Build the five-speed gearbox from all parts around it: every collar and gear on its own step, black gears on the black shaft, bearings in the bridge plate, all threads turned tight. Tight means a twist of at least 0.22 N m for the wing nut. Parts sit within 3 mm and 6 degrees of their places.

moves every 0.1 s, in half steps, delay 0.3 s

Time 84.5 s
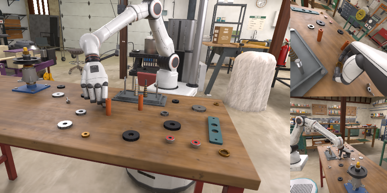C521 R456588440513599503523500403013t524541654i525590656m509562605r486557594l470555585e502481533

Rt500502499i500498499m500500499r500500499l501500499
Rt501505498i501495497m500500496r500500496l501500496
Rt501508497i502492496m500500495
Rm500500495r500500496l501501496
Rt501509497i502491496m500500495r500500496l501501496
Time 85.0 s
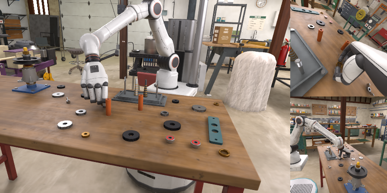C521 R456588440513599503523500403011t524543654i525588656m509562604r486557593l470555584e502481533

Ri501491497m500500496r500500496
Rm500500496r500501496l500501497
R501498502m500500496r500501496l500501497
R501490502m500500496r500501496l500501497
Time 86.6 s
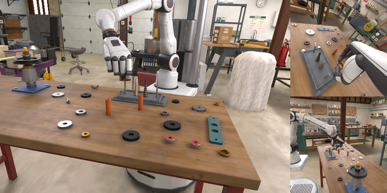C521 R481560456512599505544499410009t525544655i525585657m509564589r486561579l469559572e523470552

R524522516501488497500
R508520506
R503506503501498497500
R501500502
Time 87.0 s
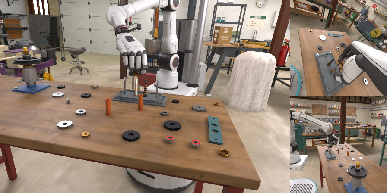C521 R491560463511599507554500416009t525544655i525585657m509564589r486561580l469559572e529468557

hold
hold
hold
R499520503501500502500
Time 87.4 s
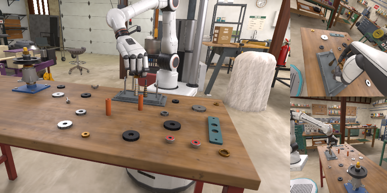C521 R491561463512599507555500417009t525544655i525585657m509564589r486561580l469559572e528468557

R499542504501500504500
R499560504501500504500
R499566503501500504500
R501566502
R501556502499500503500
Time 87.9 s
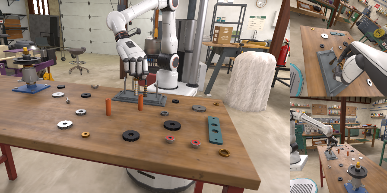C521 R491567464510599508555501417009t525544655i525585657m509564589r486561580l469559572e527469555

R504548507
R504532505
R504522505
R503522503
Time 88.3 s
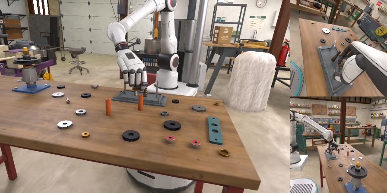C521 R491580464510599510555503417009t526544655i525585656m508565587r486561580l469559572e523470551

R502522506
hold
R502518508
hold
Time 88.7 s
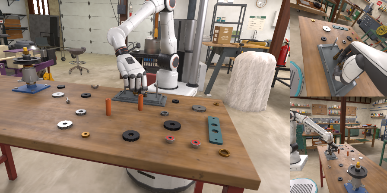C521 R491581463510599509555502416009t528544654i525584656m508565585r486561580l469559572e523470550

R502516508
R502508508
R504496507
R504476507
R504458507t497510496i502491496
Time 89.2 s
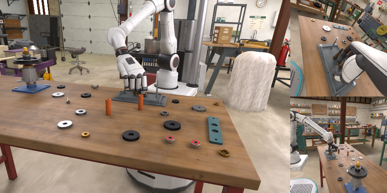C521 R491581463510599510555503416008t529544654i525584656m508565585r486561580l469559572e523470551

R501446504t498507498i501493497
R503440503t498507498i501492497
R506438505t498508497i501491496
R501444504t499505499i501495499
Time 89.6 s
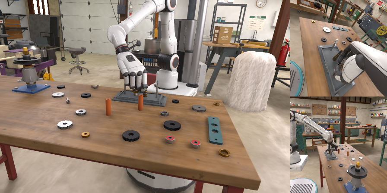C521 R491577464510599510555503417005t527547654i526583656m508564590r486561580l469559572e525469553

R498454501t500505499i501496499
R498466501t499499503i500501504m500498517r500496514l501496513
R500484500t499501503i499500504
Rt499502502
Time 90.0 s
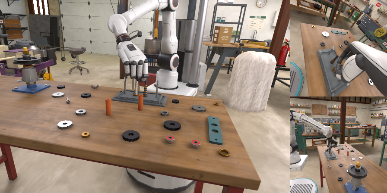C521 R491564464509599508555502417000t525555652i527575653m509564589r486561580l469559572e529468557

Rt500504500i500498500
R503496497500502500500t500497500i499505499r500500501l501500500
R510490486500508500500t500490500i499511499
R524486469500516500500t500485501i498516499
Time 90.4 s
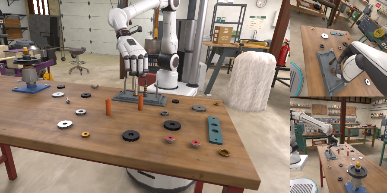C521 R491561464509599508555502417000t524556655i526576658m509562605r486557593l469555585e529468557

R539492446498524501500t499484500i498516500
R552500425498528501500
R560504416497528499500t500494500i499505500
R561506414496528499500t500498500
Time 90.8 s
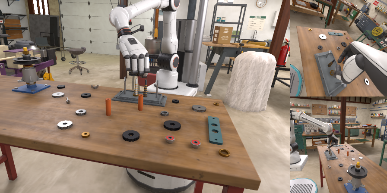C521 R496560457510599508545503411013t524543655i525591656m509562606r486557594l470555585e531468558

R561508414496530499500
R563510413496530499500
R561508414494530500500
R561508414494530500500
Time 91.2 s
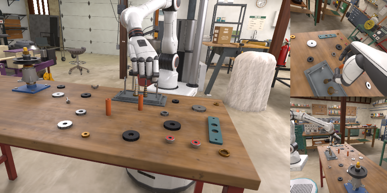C521 R509561438512599507526503403021t524537655i524596656m509562606r486557594l470555585e531468554

R563510413494530500500
R561512414494530502500
R561510414496530501500
R563510413496528499500
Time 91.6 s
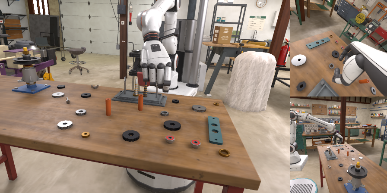C521 R520564422513599504506503400021t524537655i524596656m509562606r486557594l470555585e532470546

R563512415496528499500
R563512415496530499500
R561512414494530500500
R561514414494530502500
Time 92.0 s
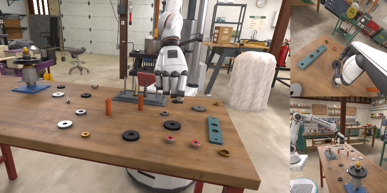C521 R533567403513599500485502401021t524537655i524596656m509562606r486557594l470555585e534474533

R561516414496530501500
R560518416496528499500
R556520419496528499500
R551522429496528501500
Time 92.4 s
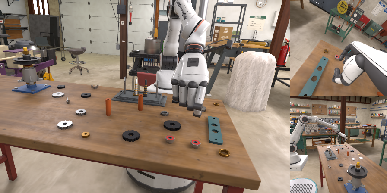C521 R548570381512599496461501408021t524537655i524596656m509562606r486557594l470555585e540482517

R538524448496524501500
R521520468497518499500
R507508487
R502500499498502501500
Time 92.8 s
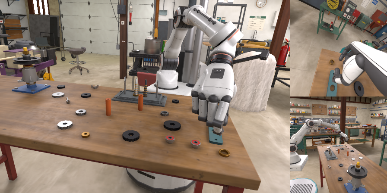C521 R559576366511599493444501417021t524537655i524596656m509562606r486557594l470555585e548496502

hold
hold
R496514493
R491532486
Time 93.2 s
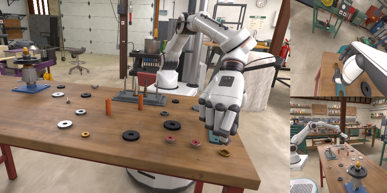C521 R560577364511599492440500420021t524537655i524596656m509562606r486557594l470555585e549498500

R489548487
R493546492
R497534497
R498520501
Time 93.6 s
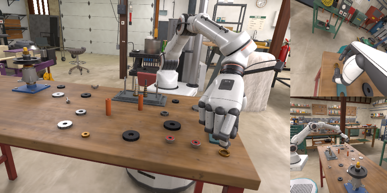C521 R559584362511599492440500420021t524537655i524596656m509562606r486557594l470555585e549502497

R499506503
hold
hold
R497500503
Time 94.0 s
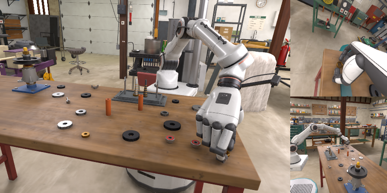C521 R559589361511599492441500420021t524537654i524596656m509562606r486557594l470555585e549503496

R497498503t500504500i500498500
Rt500506500i500495500
hold
R499496503i500495500
Ri500495500
hold
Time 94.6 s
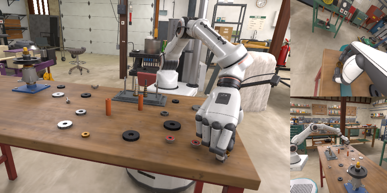C521 R558589361511599492440500420015t524541654i524593656m509562606r486557594l470555585e549503496

Rt500502500i500499500
Rt500500499i500499499m500500499
Rt501502499i501497498m500500496r500500496l500501497
Rm500499495l501500496
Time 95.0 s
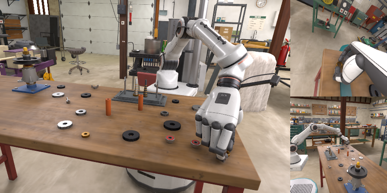C521 R558589361511599492440500420012t524543654i525589657m509562605r486557594l470555585e549503496

Rt501503499i501496499m500500495r500500496l501501496
Rm500500495r500500496l501501496
Rm500500496r500500496
Rt500504499i500496499m500500496r500501496l500501497
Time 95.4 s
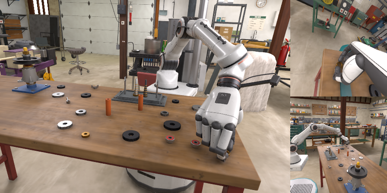C521 R558589361511599492440500420010t525543654i525588656m509562601r486557590l470556581e549503496

Rm500500496r500501496l500501497
R499496503t500505499m500500496r500501496l500501497
R499486503500492500500i501495499m500500496r500501496l500501497
R496470508500484500500m500501496l500501497
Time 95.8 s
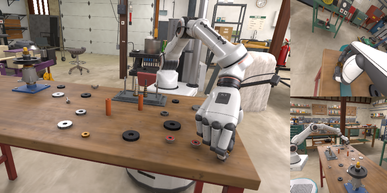C521 R558588361511599492440500420010t525543654i525588656m509562596r486558586l470557577e549503496

R482454529498476501500t500506498i501494498r499502498
R469450554500472500500t500507497i501493497m500502498r499502498
R456450575499470498500t500508497i501492496
R450458587499468498500t501509497r500502499
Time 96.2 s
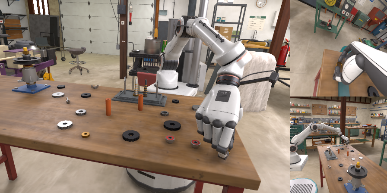C521 R558585362511599493447500415010t525543655i525588657m509563590r486559581l469559573e546498500

R447466590502470499500i502491496
R446470595502468499500t501510496
R446474595502468499500
R445478593504470499500
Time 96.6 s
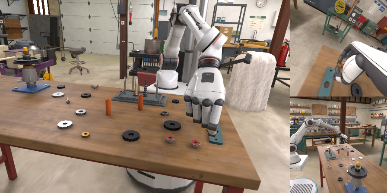C521 R549575378513599494468499405011t524543655i525588657m509564589r486561580l469559573e539483516

R444480595504468499500
R445480597504468499500
R447480597502468499500
R446480595504468499500
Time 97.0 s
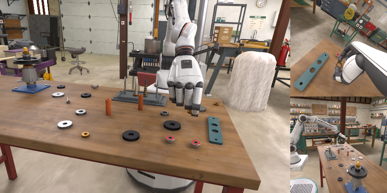C521 R537570398513599498490499400011t524544655i526588657m509564589r486561580l469559573e533474533

R446482595504468499500
R448484594504468499500
R447484597504468499500
R446484595504470499500
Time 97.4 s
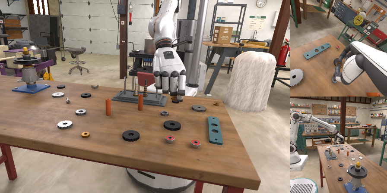C521 R525566418513599500514499401011t525544655i526588657m509564589r486561580l469559573e531470546

R445486597504468499500
R446486595506468498500
R447488592506468500500
R452490587506468500500
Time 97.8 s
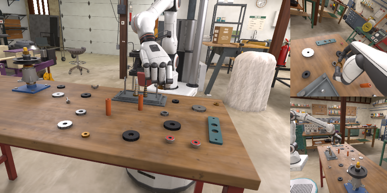C521 R514563438513599502536498407011t525544655i526588657m509564589r486561580l469559573e531468555

R463496568506472498500
R476502543506478498500
R488506521
R496502508
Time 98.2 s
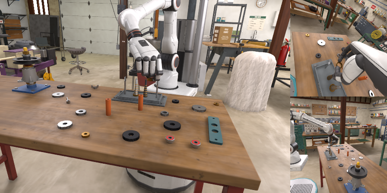C521 R503560457511599505556498417011t525544655i526588657m509564589r486561580l469559573e531468558

hold
hold
R499520503
R499542504
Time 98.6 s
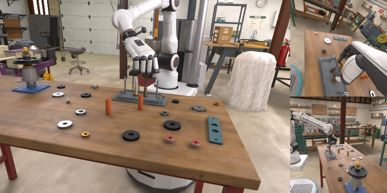C521 R501561461511599508562499421011t525544655i526588657m509564589r486561580l469559573e529468557

R499560504501500497500
R499566503
R499564503
R501554502498500501500
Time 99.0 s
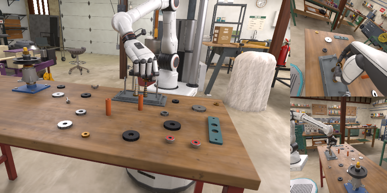C521 R501567461512599509562500422011t525544655i526588657m509564589r486561580l469559573e527469554

R501536502
R501522502
R501512502
R501512502
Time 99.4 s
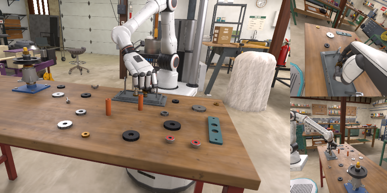C521 R501581461513599509562500422011t525544655i526588657m509564589r486561580l469559573e524470550

hold
hold
hold
Rt501507498i501493497
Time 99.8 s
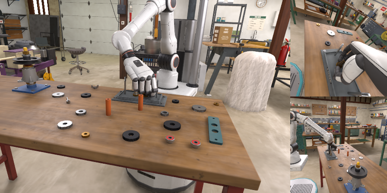C521 R501584461512599509562499421011t525544655i526588657m509564589r486561580l469559573e523470549

Rt500502499i500498499
Rt500499500i500501500
Rt500498500i500502500
Rt500497500i500503500
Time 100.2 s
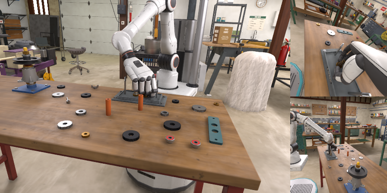C521 R501584461512599509562499422011t525544655i526588657m509564589r486561580l469559573e523470549

Rt500497500i500503500
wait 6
R501498502
R501486502
R501470502
R500444500i500502500m500499502r501499502l500499502
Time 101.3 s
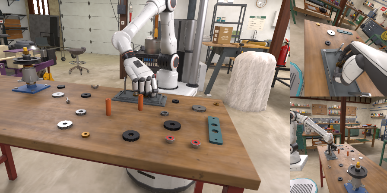C521 R501584461512599509562499422016t525540655i526591657m509564589r486561580l469559573e524470549

R500422500t499500500i499502500m500499508r500500505l500498505
R500408500500502500500t499497500i499504499m500499508r500497508l500498504
R503408497500506500500m500500509r499498504l501498508
R514430477500510500500i499502500m500499508r500496506
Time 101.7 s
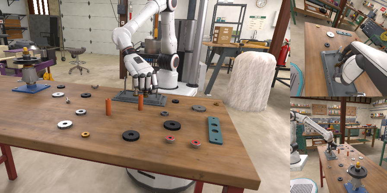C521 R501575461512599509562499422017t525540655i525592657m509564590r487561581l469558574e527469553

R525462452502512499500m500499507r500497505l501499506
R535502430502512499500
R542526415500514500500m500500502r500500503
R544542413498514501500r500501502
